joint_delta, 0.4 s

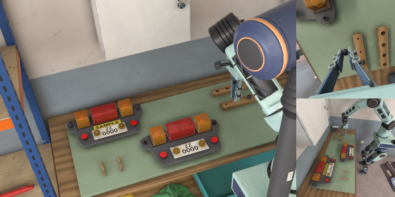R joints -25 49 -47 99 45 51 48, 540 -80 123, 1 -1 -100, 100 0 1, 16. Torso joints 427. Base. Camera -565 561 1187, 74 -18 -64, -30 -95 -8

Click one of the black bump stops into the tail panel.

R367452491583491468587492 T501 B500500500
